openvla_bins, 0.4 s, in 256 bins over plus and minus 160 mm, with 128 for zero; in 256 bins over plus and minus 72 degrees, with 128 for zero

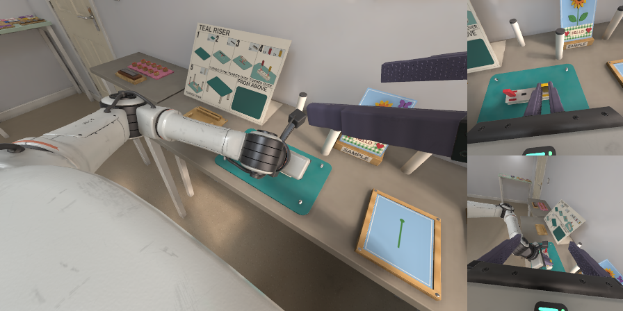R 151 -77 229, -46 -28 84, 83 -47 30, 128. L 160 9 548, 44 6 89, 79 44 -42, 16. Base. Camera 461, 0 -69 -73

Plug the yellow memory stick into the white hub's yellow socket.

128 128 128 128 128 128 255 128 129 129 128 128 128 0 128 128 128
